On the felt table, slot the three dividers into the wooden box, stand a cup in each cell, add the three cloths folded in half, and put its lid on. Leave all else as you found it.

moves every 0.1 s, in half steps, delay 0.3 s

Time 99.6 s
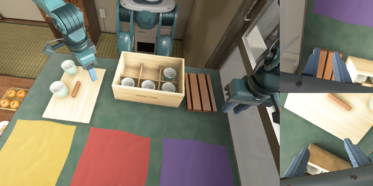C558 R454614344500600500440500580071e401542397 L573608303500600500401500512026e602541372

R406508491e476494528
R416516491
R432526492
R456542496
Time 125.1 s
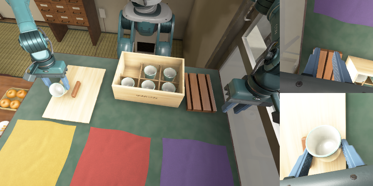C558 R419636339500598481400500496058e386566415 L573608303500600500401500512026e603555372

R496502478466500499500
R496502476466500499500
R496502476466500499500
R496502478464500500500
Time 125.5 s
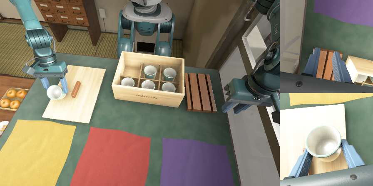C558 R419636334502591458400500496058e383568422 L573608303500600500401500512026e603555372

R496504478464500500500
R496506478465500497500
R495506480468500499500
R496504482472500499500
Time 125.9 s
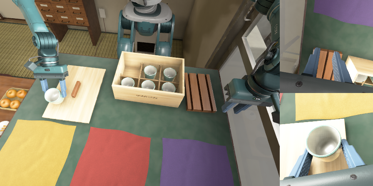C558 R418637329502577436400500497058e381571426 L573608303500600500401500512026e603555372

hold
R499498496494500500500
hold
hold
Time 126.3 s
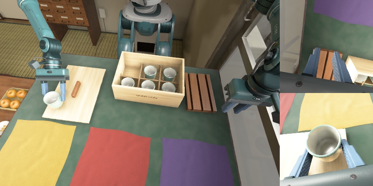C558 R417638325503562421400501496058e381576430 L573608303500600500401500512026e603555372

R500502500
R500506500
R500506500
R500506500
R500506500
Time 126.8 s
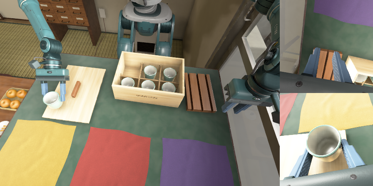C558 R417638325503561421400500497058e381576430 L573608303500600500401500512026e603555372

R500506500
hold
hold
hold
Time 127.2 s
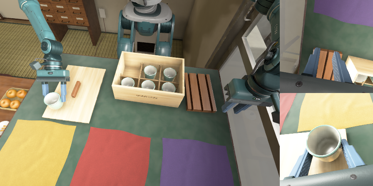C558 R417640325503561421400500496058e381577430 L573608303500600500401500512026e603555372

R500500500500500500510
R500500500500500500507
hold
hold
R500500500500500500512
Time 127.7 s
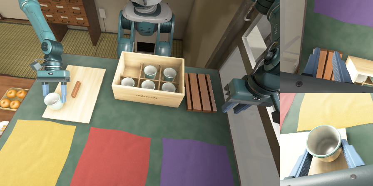C558 R417640325503561421400500497058e381577430 L573608303500600500401500512026e603555372

hold
hold
hold
hold
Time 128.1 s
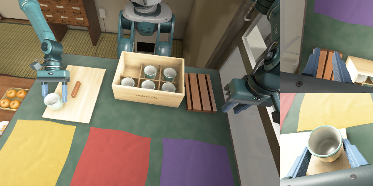C558 R417640325503561421400500496067e381577430 L573608303500600500401500512026e603555372

hold
R499492504
R501482508
R500474511
R500470513
R500468511504502501500
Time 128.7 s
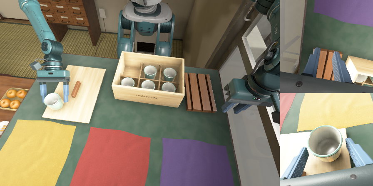C558 R417640325503561421400500496077e381577430 L573608303500600500401500512026e603555372

R498466507511508500500
R500464500518512498500
R499462496525518498500
R500466494527520497500e509474461
